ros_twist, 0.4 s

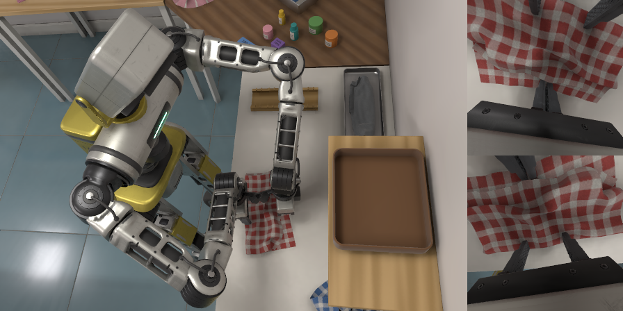R 277 -22 14, 10 4 -99, 38 -92 0, 66. L 385 23 14, -4 -2 -100, -38 93 -1, 2. Base. Camera 592 -376 1222, -30 38 -88, 92 34 -17

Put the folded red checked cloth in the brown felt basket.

right_twist: {linear: {x: 0.000, y: 0.001, z: -0.003}, angular: {x: 0.00, y: 0.00, z: -0.01}}
right_gripper: {position: 0.061}
left_twist: {linear: {x: 0.000, y: 0.000, z: 0.000}, angular: {x: 0.00, y: 0.00, z: 0.00}}
left_gripper: {position: 0.002}
cmd_vel: {linear: {x: 0.000, y: 0.000}, angular: {z: 0.000}}
